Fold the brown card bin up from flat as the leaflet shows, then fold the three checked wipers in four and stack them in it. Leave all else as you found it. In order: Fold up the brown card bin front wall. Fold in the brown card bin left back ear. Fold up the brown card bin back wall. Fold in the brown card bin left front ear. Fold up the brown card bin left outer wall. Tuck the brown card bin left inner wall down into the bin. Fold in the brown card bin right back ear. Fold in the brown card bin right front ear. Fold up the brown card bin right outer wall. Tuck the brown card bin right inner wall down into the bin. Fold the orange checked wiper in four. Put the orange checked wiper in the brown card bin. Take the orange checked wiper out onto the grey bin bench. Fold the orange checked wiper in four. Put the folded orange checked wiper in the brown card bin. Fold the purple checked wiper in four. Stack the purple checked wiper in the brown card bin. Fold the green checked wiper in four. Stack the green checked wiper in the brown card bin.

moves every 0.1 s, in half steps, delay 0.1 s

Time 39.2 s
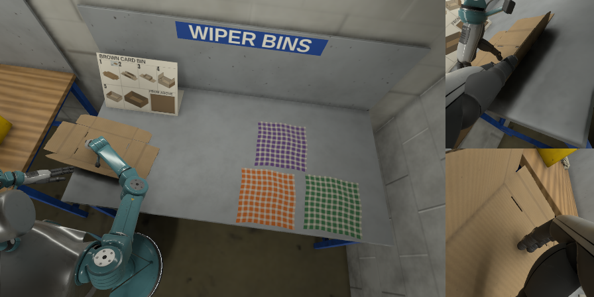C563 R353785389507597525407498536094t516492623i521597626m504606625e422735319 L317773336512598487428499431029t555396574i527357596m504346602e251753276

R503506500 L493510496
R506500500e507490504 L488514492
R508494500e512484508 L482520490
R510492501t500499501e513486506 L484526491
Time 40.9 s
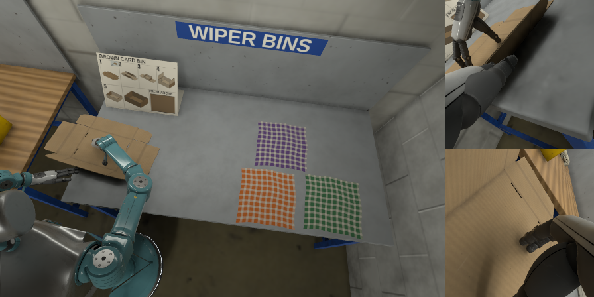C563 R361786392508597524407498536096t515488623i521606624m504606625e428731321 L317784340512598487428500431029t555396574i527357596m504346602e254756273

R503506500
R501508501
R501510501
hold
R504510501t500502500
hold
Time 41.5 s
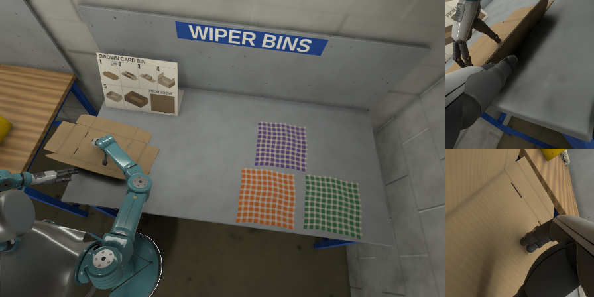C563 R361786392508597524407498536096t515487623i521606624m504606625e428731321 L317784339512598487428500431029t555396574i527357596m504346602e254756273

R504512501
R504512501500500500500i500500499
Rt500503501
Rt500504501i501498500
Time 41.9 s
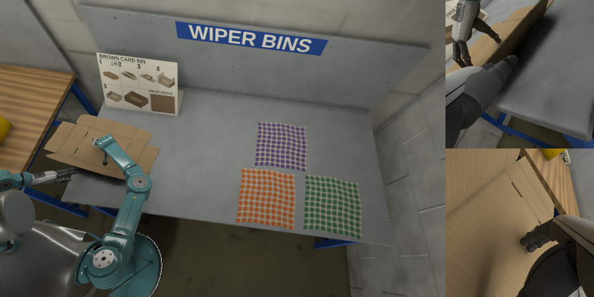C563 R361786392508597524407499537096t515487622i521606623m504606625e427731321 L317784339512598487428500431029t555396574i527357596m504346602e254756273

Rt500505501i500495502
Rt500506501i500494502m499500500
Ri500492503
Ri500491503
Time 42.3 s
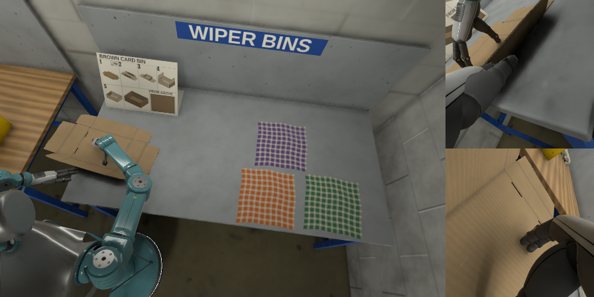C563 R361786392508597524407499537096t515488622i521605624m504606625e428731321 L317784339512598487428500431029t555396574i527357596m504346602e254756273

R501512501i500490503 L503498503
Rt500505501i500489503 L506496505
R503512500t500504500i500489502m501500500 L507494507
L509494505
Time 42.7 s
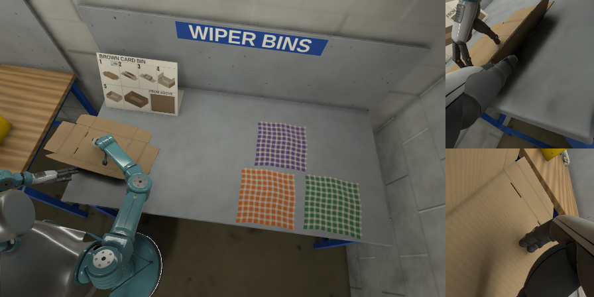C563 R361785392508597525407498536096t514489622i521602625m504606625e428731321 L318783340512598487428500431029t555396574i527357596m504346602e254756275

Rt501503501i500490502 L509494505
Ri501490502 L510494507
Ri501489502 L510496507500498500500
Ri501490502 L509496505m500503503
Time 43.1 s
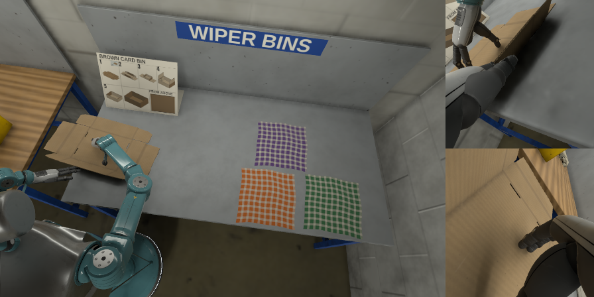C563 R361785392507597525407497536096t514490623i521599626m504606625e428731321 L320782341512598487428500430029t555396574i527357596m504347603e255757277

Rt502503500i501490502 L509494505500498500500
Ri501490502 L510494507m500502501
Rt503503500 L512496505500498500500m500496495
Ri501491502 L512496505500496500500m500497496
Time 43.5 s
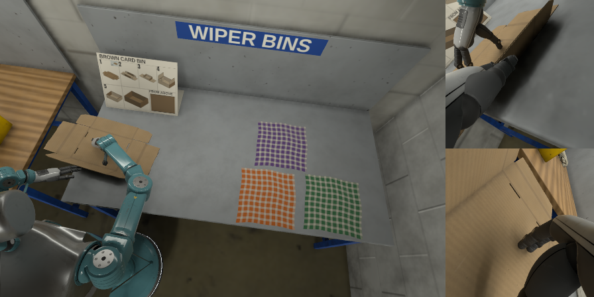C563 R361785392507597525407497536096t515490622i521599626m504606625e428731321 L322781342512599488429500430028t555396574i527357596m504350605e256758279

Rt503502501 L509496505m500496495
R504514498 L509496505m500496495
L510496507500498500500m500497496
L510496507
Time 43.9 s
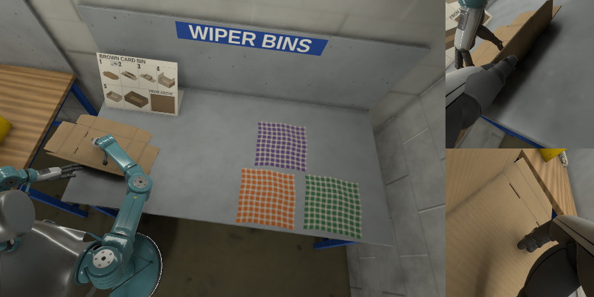C563 R361785392507597525407497536096t515490623i521598626m504606625e428731321 L324780343512599488430499428029t555396574i527357596m504347602e258759281

Ri501493501 L510494507500498500500
Rt503502500 L510494507499498501500m501497497
L510496507499498501500
L510496509499498501500
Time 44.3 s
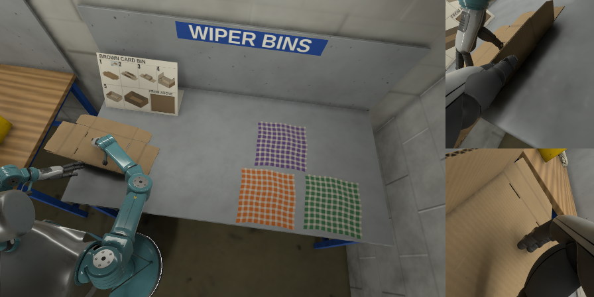C563 R361785392507597525407497536096t515491623i521598626m504606625e428731321 L326779344511599487432498427029t555396574i527357596m505347602e259760284

L509496508496498502500m500498497
Rt504501501 L508494510496498502500m500497497
Ri500492502 L508494510497496503500m500497497
L508494510496496504500
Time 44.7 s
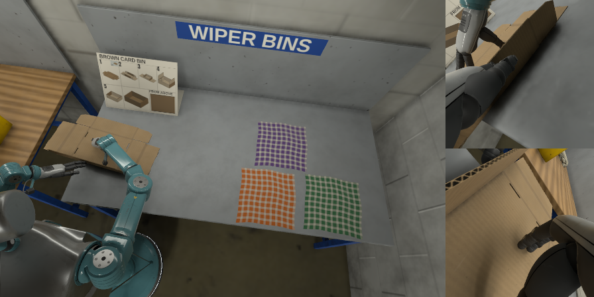C563 R361785392507597525407497536096t515490623i521598626m504606625e428731321 L327778345510598485433495426029t555396574i527357596m505347603e261761289

L508494510496498504500
L509496511494498503500m499497496
L509494511494498503500
Rt504502500i501494501 L506494511496498504500m499497496
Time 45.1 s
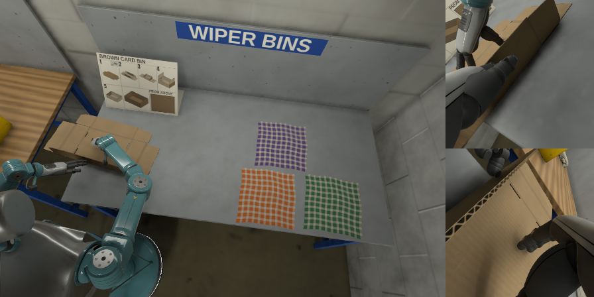C563 R361785392507597525407497536096t515491623i521598627m504606625e428731321 L329777347507598481435491425029t555396574i527357596m504347603e263761294

Rt504501500i501495501 L506494511496498504500
L508496512493498505500m500496495
Rt505501500i501495501 L506496514493496505500m500495494
Ri501496500 L506496514494496503500
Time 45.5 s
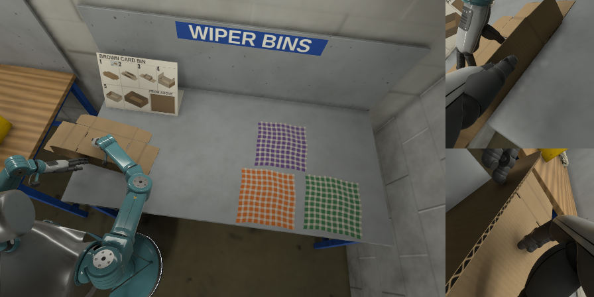C563 R361785392507597525407497536096t515491623i521598626m504606625e428731321 L330775349504597478437485424029t555396574i527357596m505348603e266761300

L506498514494498503500
L506498514495498506500m499495494
L508496512495496506500
L509498514493496505500
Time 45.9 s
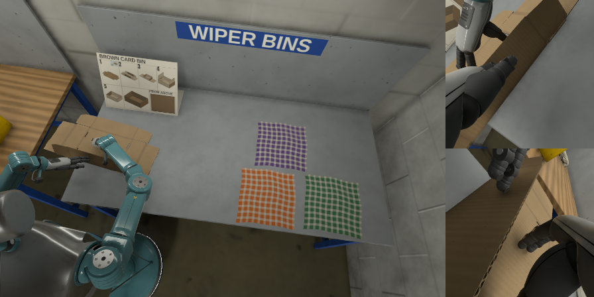C563 R361785392507597525407498536096t515491623i521599625m504606625e428731321 L331775350501596474439480423029t555396574i527357596m505347602e269760305

Ri500494502 L508498515493496505500e510492528
Ri500493502 L506500514493498505500e503488530
Ri500492502 L506500514493496505500m498496495e503488527
L508502515492496506500e506488527
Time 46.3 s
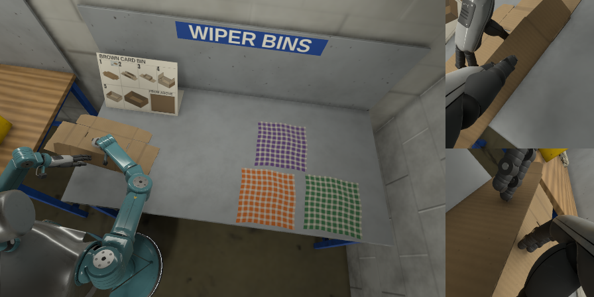C563 R361785392507597525407498536096t516491623i521599626m504606625e428731321 L333774353499595469442474423029t555396574i527357596m505346602e270759310

L508502515492496506500e507486528
L508502515493496505500e506486527
L508504515493496505500e505488524
L506506514492496506500e508488524
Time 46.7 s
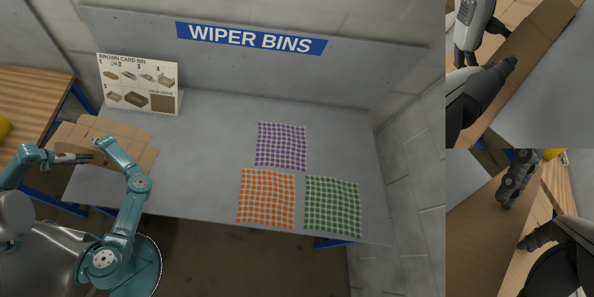C563 R361785392507596525407498536095t516491623i520597626m504606625e428731321 L334774355496594465445469423029t555396574i527357596m505347602e271756316

Ri502494501 L503508511e507492517
L502508507494498503500
Ri503495501 L500502503500500500500
Lm496496495
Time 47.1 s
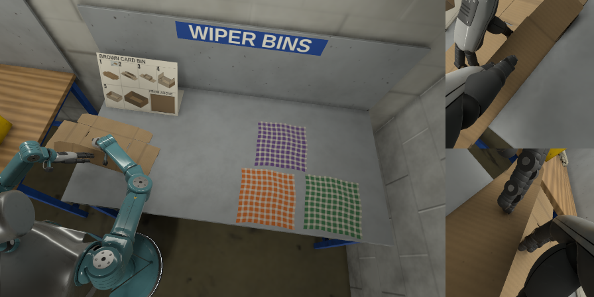C563 R361785392507596525407497537095t516491623i519596626m504606625e428731321 L335774355496594465445468423029t555396574i527357596m505347603e271755317

Ri503496501
Ri503496501 Lm497495494
Rt503501500
Ri503497501
Lm497497495
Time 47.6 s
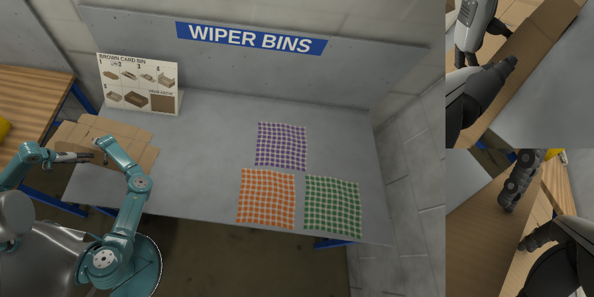C563 R361785392507596525407497537095t517491623i520596627m504606625e428731321 L335773355496594465445468423030t555396574i527357596m504346602e271755317

Ri503497500 Lm497498496
Rt502501500i504498500 Lm497497495
Ri504499500
Lm497497496
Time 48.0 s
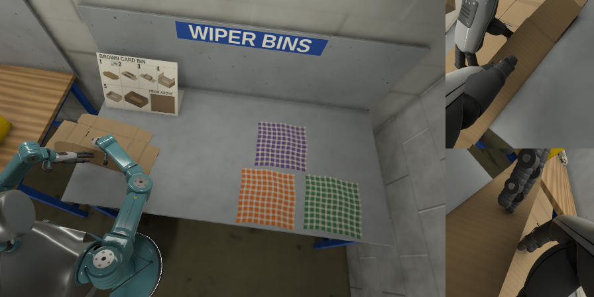C563 R361785392507596525407497537095t517491622i521597626m504606625e428731321 L335773355496594465445469423030t555396574i527357596m504346601e271755317

hold
Lm498497497
Ri503497501
Rt503501500
Ri502497501
Ri502498500
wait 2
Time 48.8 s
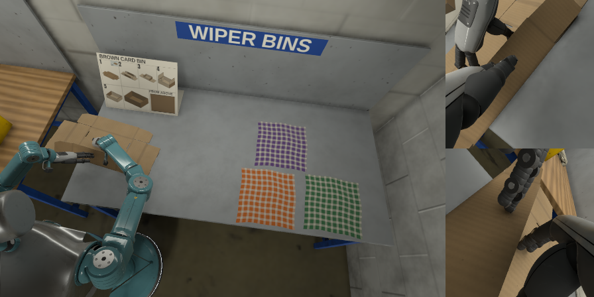C563 R361785392507596525407497537095t517491622i521597626m504606625e428731321 L335773355496594465445469423030t555396574i527357596m504346601e271755317

Lm498498497
hold
hold
Ri502497501
hold
Ri502496501
Lm498498498
Ri502495501
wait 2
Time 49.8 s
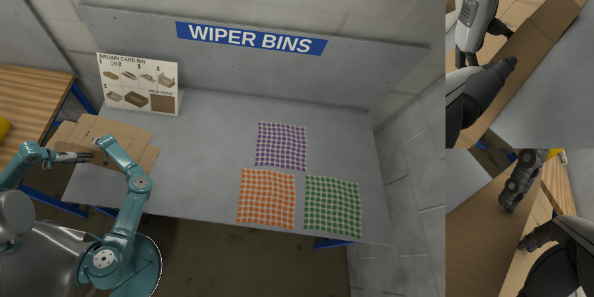C563 R361785392507596525407497537095t517491622i521596626m504606625e428731321 L335773355496594465445469423029t555396574i527357596m504346602e271755317

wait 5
L491506498501500499500
L484508494505504494500
L477508487509506490500m498499498
L472510480515508486500
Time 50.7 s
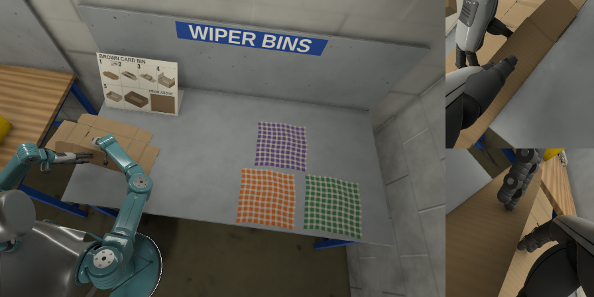C563 R361785392507597525407497537095t517491622i521596626m504606625e428731321 L333774354498595469442474423030t555396574i527357596m505345600e266755312

L472514475516508488500m498500500
L473516473515508486500m498500500
L476516476514508488500
L475518477512508489500m499501501
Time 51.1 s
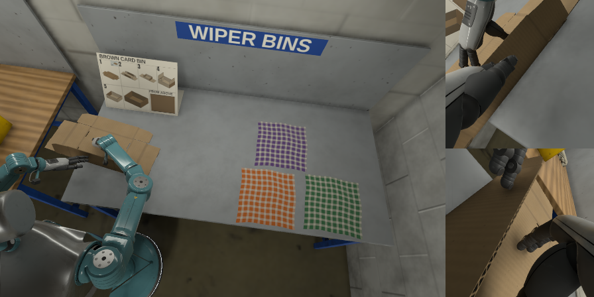C563 R361785392507597525407497537095t517491622i521596626m504606625e428731321 L328777349507598480435490425030t555396574i527357596m504345600e255754297

Ri501495501 L475518480510506492500m499501501
L474518482507506493500m500501501
R501514496 L474516482m501501501
L472512483500504500500
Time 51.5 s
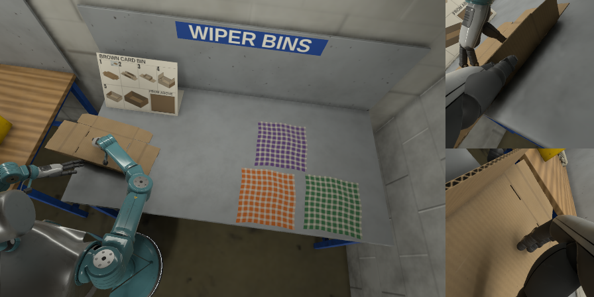C563 R361785392507597525407497537095t517491622i521596626m504606625e428731321 L322780345512598487431499427029t555396574i527357596m503346601e249750285

Ri502496501 L477506487
L482504490
L491502495500500500500
Ri502497500
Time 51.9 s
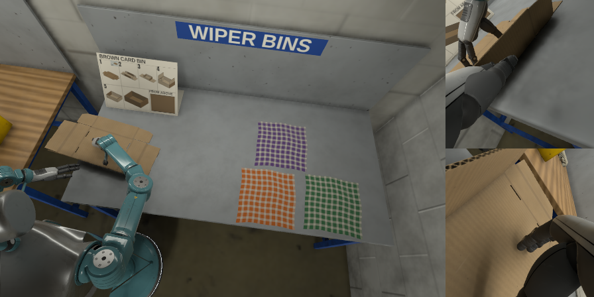C563 R361785392507597525407497537095t517491622i521596627m504606625e428731321 L318781342512598487430499428029t555396574i527357596m504347602e246747281

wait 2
Ri502497501
hold
Ri502496501
hold
